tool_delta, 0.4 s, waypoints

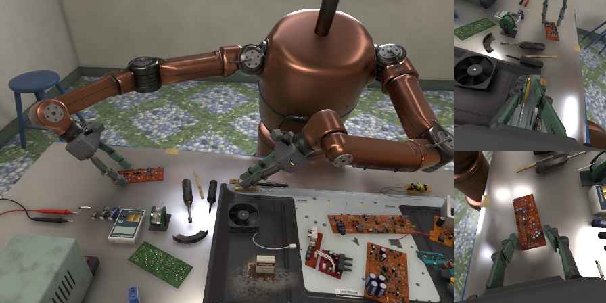R -329 647 744, 55 83 8, 13 0 -99, 70. L 60 610 668, -72 69 5, 7 0 100, 19. Camera 671, 0 61 80, 100 0 0

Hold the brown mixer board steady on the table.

R500501500500500500500 L493500509500499500500
